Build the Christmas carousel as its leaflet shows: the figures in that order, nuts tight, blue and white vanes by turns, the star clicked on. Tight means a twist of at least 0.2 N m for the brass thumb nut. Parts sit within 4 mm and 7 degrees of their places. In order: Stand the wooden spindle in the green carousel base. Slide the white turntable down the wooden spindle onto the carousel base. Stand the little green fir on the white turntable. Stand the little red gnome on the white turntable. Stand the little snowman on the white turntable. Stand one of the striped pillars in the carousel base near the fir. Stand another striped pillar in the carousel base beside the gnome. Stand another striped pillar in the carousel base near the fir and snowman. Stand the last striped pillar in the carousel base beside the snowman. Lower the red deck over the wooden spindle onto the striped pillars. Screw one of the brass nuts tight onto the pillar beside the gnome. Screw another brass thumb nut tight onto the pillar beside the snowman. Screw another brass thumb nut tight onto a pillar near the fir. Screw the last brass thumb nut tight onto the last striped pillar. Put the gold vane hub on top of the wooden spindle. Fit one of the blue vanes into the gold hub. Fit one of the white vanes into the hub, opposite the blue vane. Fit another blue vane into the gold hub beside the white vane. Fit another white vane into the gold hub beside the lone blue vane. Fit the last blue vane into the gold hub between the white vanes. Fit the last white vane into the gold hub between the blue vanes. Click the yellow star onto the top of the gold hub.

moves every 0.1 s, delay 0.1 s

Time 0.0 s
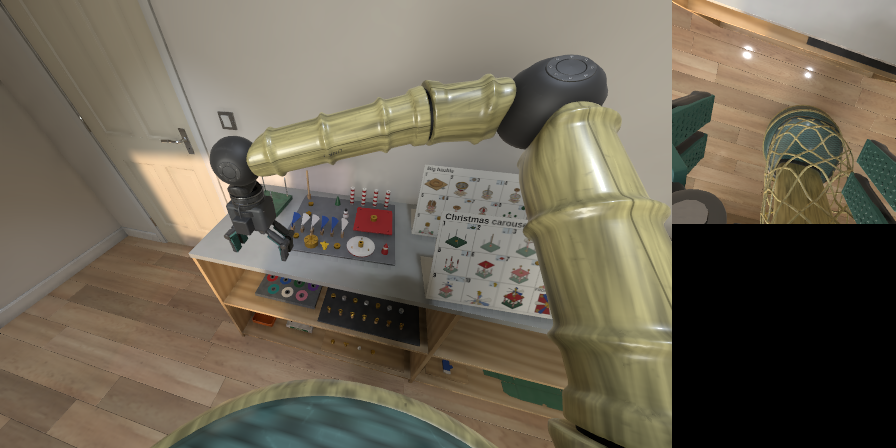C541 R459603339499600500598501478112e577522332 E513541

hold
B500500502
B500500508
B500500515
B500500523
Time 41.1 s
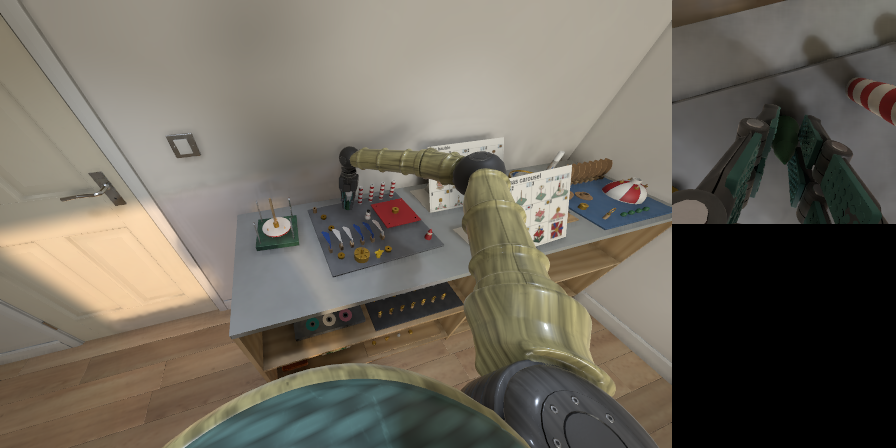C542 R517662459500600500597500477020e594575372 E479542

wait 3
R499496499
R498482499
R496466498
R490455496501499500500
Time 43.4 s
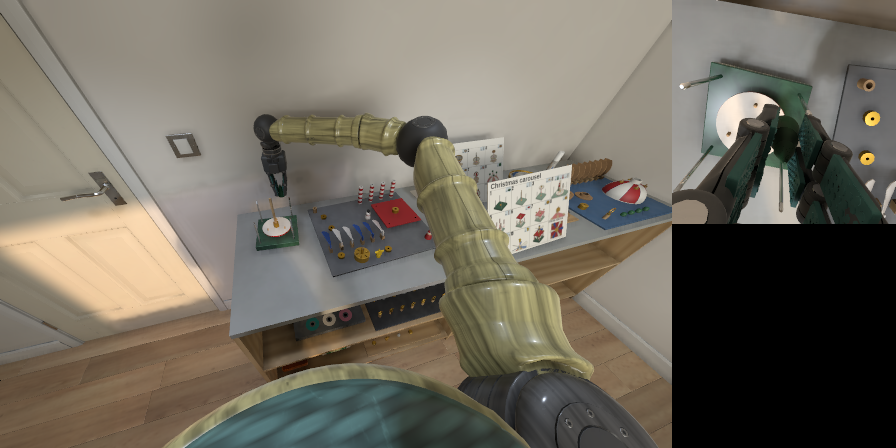C542 R446625431501600500599499515020e554556377 E479542

R481537492500497501500
R489536495500498501500
R494532497
R497523499
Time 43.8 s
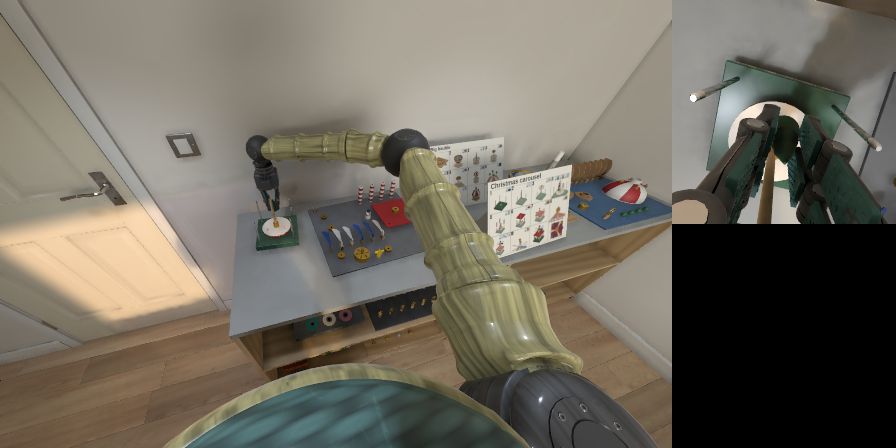C542 R438641427500600500598500519020e546563377 E479542

R500516499
R501507500
hold
R500499500
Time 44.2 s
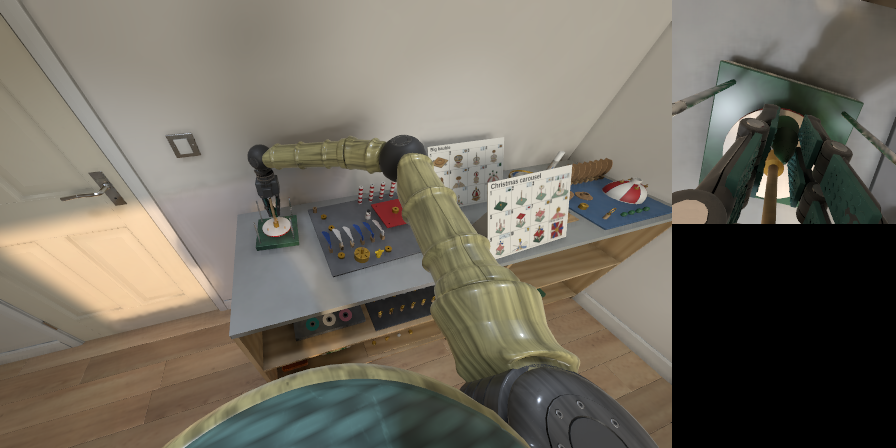C542 R438647427500600500598500518020e545567378 E479542

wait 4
R500500500
hold
hold
hold
R501502498
R502505497
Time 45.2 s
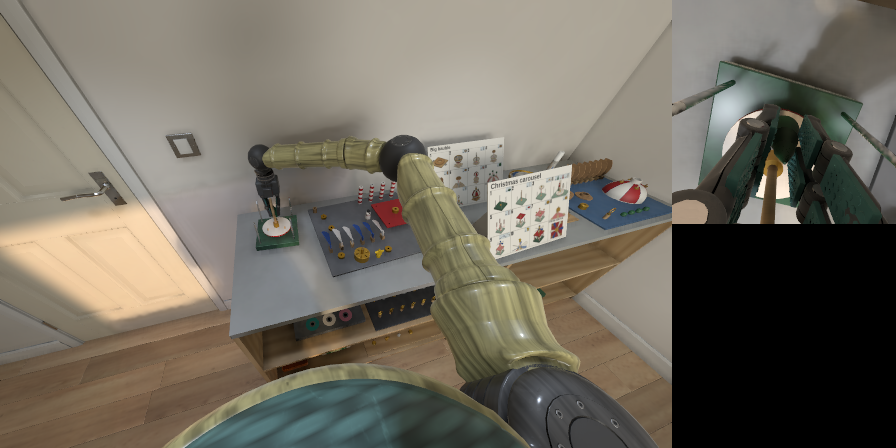C542 R438647427500600500598500518020e546567378 E479542

R502506496
R501505497
R500505498
R499505499
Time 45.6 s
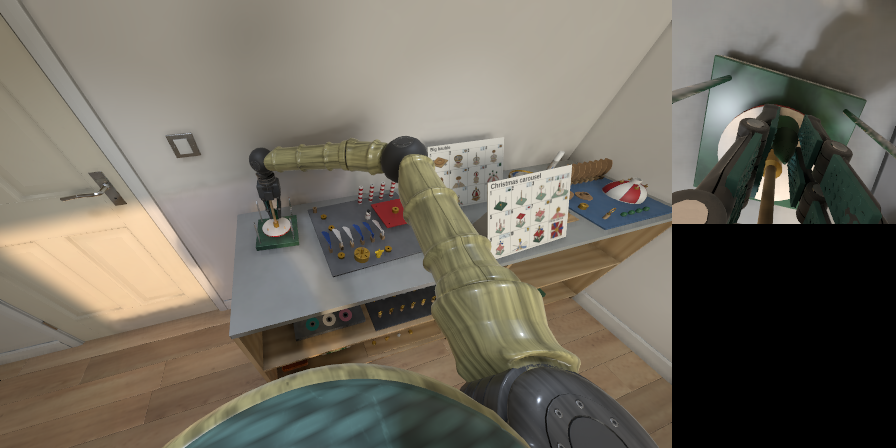C542 R439649426500600500598500518020e547568378 E479542

R499505500
R500505500
R500505499
R500504499
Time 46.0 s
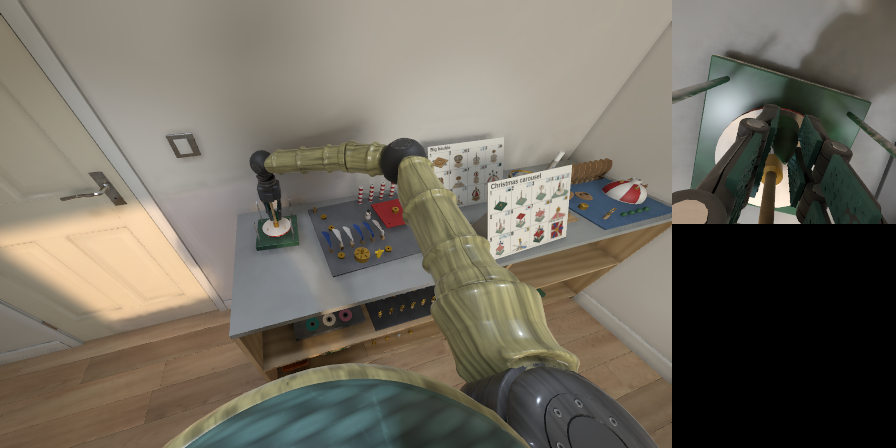C542 R439652426500600500598500518020e546569378 E479542

R500502500
hold
hold
R500500499500500500512
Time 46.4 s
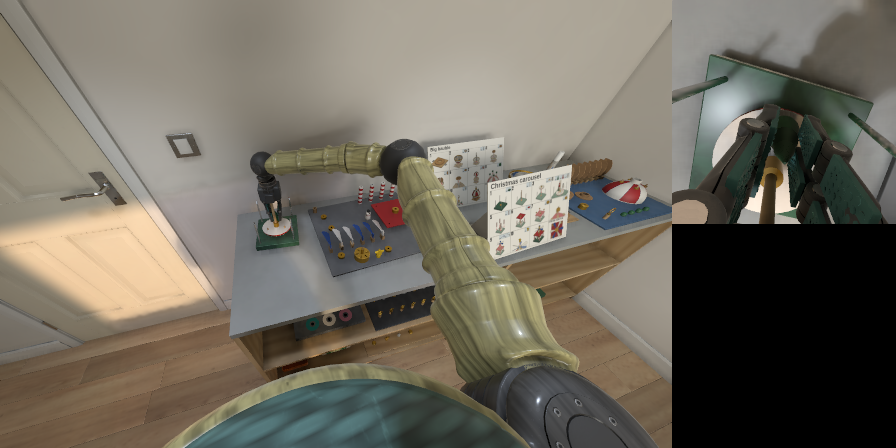C542 R439652426500600500598500518020e546570378 E479542

hold
hold
hold
hold
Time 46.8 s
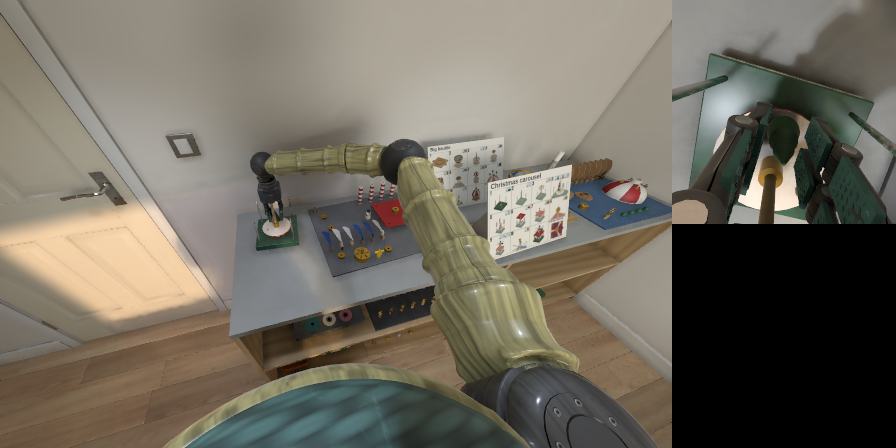C542 R439652426500600500598500518032e546570378 E479542

hold
R499496500
R499484500
R500469500
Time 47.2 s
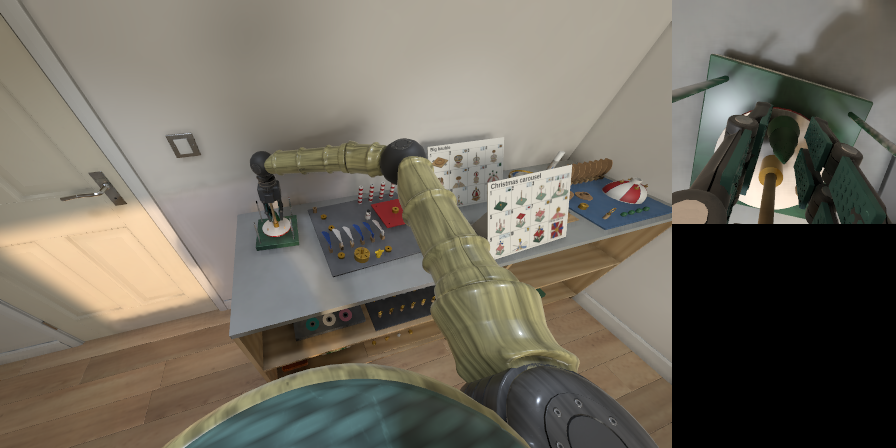C542 R439651426500600500598500518032e546569378 E479542

R502456500e505482499
R504449500500501500500
R506447499500503500500
R510447499500504500500
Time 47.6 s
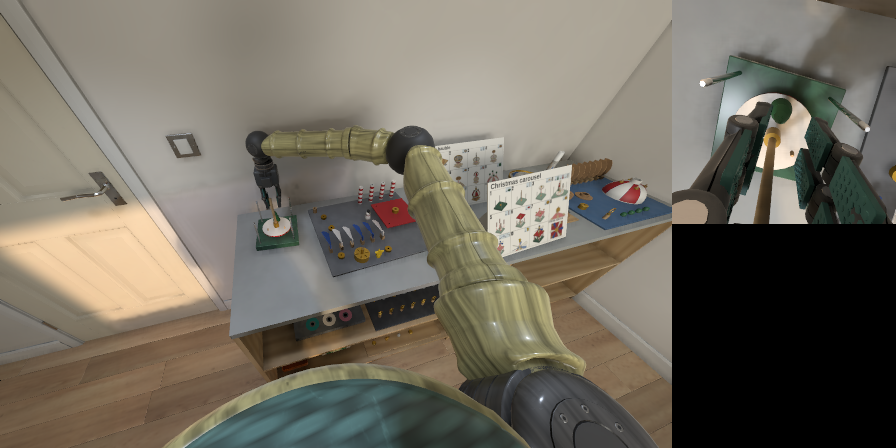C542 R440632426499600500598500517032e549562377 E479542

R516449498500506499500
R522452497499508499510
R532459497499511500500
R541469496500515500500
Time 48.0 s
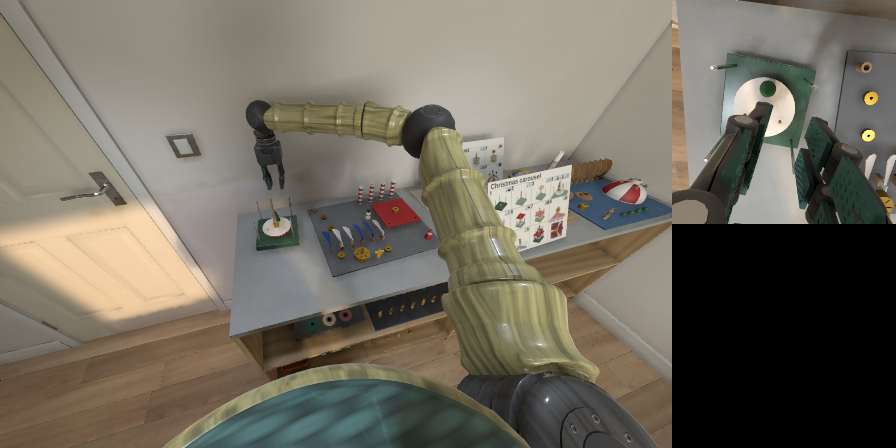C542 R451608425500600500600500504042e560547375 E479542

R549484495500517500500
R552498495499518499500
R553508495499519499500
R553514494499519500500e550506490
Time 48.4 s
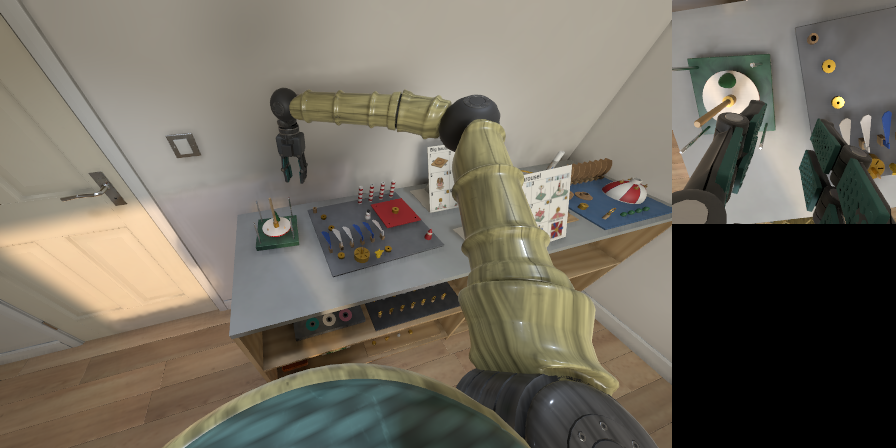C542 R469604423500600501598500481042e576544372 E479542

R553515494500519500500e549509489
R553514494500519499500e547509487
R552514494499518499500
R551515494499518500500
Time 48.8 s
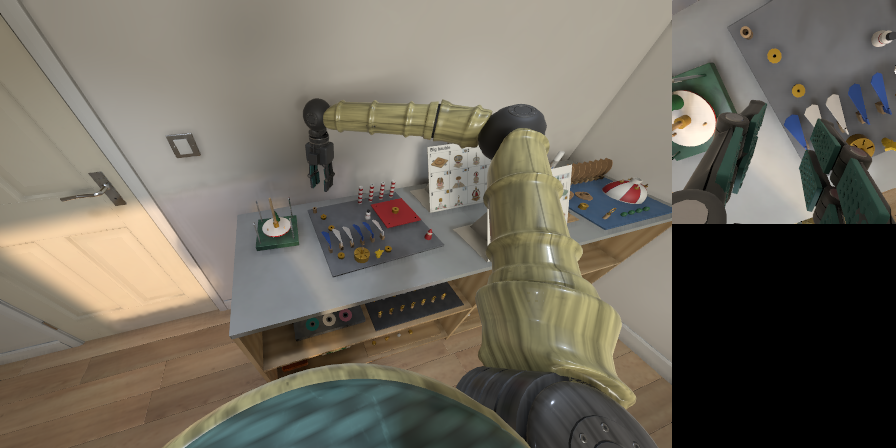C542 R493611421500600501589500454042e597547367 E479542

R551514494500519500500
R552515494500519499500
R551514494499518499500
R551514494499518500500
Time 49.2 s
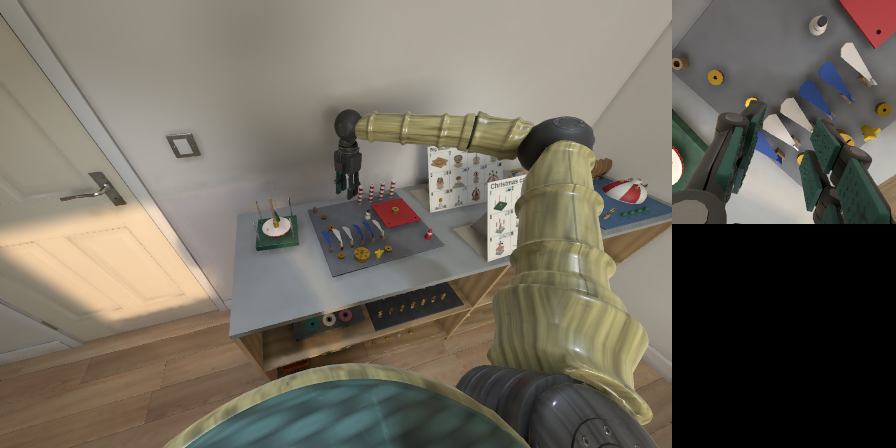C542 R516618418500600500572500431042e617551359 E479542

R551514494500518500500
R552514494500518499500e539515474
R552514494500519499500e536516474
R551514494499519500500e534515473
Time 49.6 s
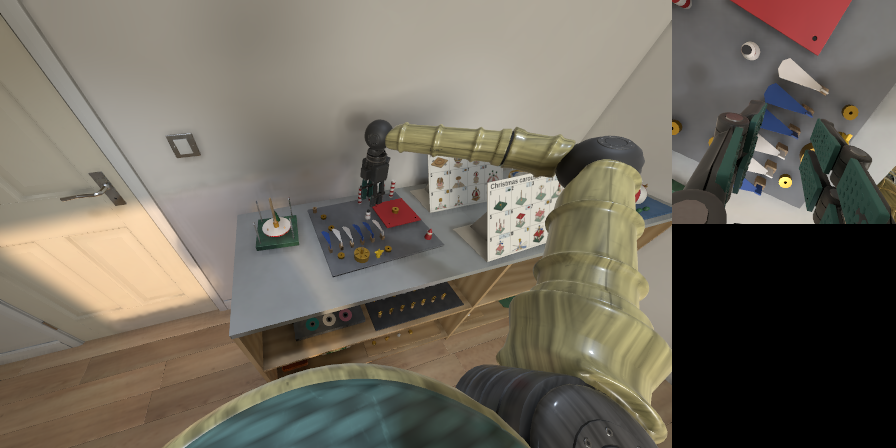C542 R539624416500600500550500413042e634556348 E479542

R551513494500518500500e532515472
R551514494500518499500
R551514494500518499500
R551515494500518499500
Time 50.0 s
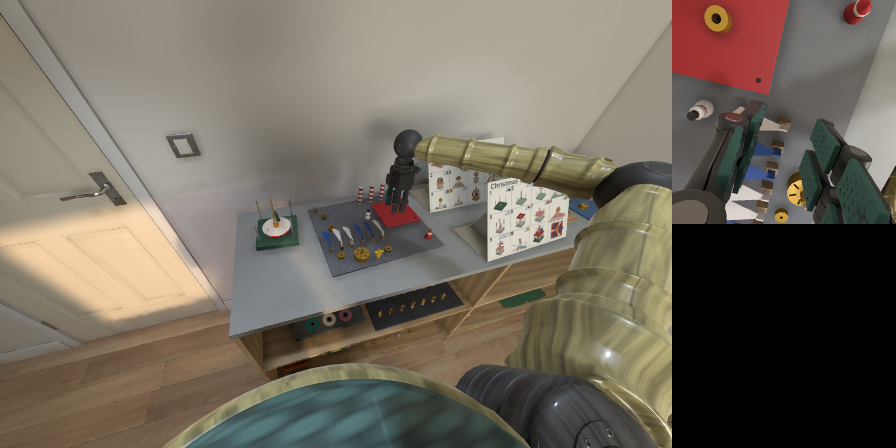C542 R562630414500600500524500403042e649563335 E479542

R550515494500518499500
R550516494500518500500
R548517494500517500500
R544518495500516499500
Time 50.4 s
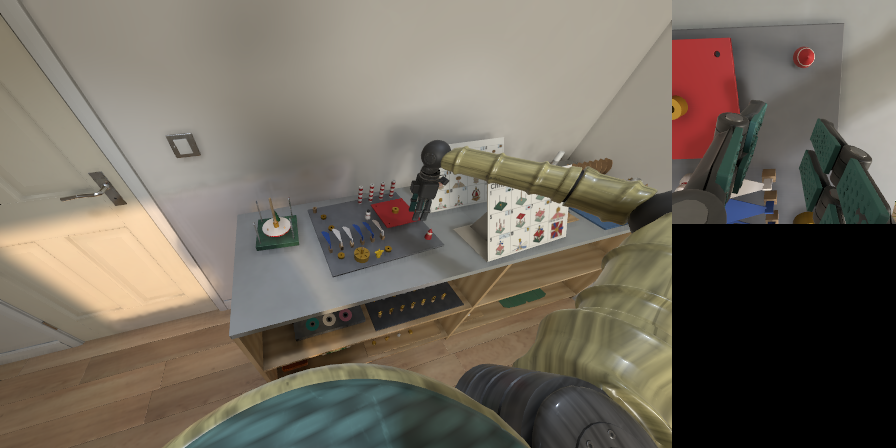C542 R584638411499600500496500400042e661570322 E479542

R535519496500513499500
R526519497500510499500
R514516498500506499500
R505512498
